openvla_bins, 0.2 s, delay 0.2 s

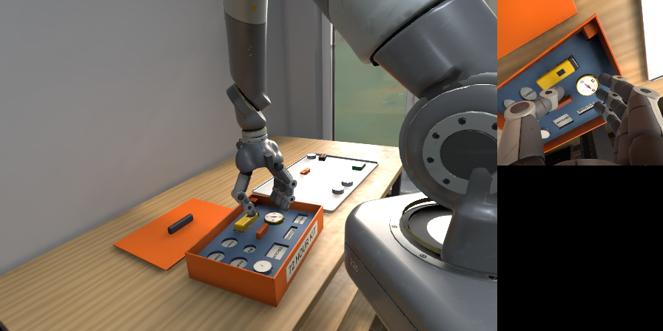R 43 98 826, 15 91 38, 89 -29 35, 58, tips 0 -42 176, 30 40 178, 0 40 178, -30 39 178. Base. Camera 484, -9 -93 -35

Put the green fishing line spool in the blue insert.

117 127 124 130 108 112 98 128 128 128 128 128 128 128 128 128 128 128 128 128 128 128
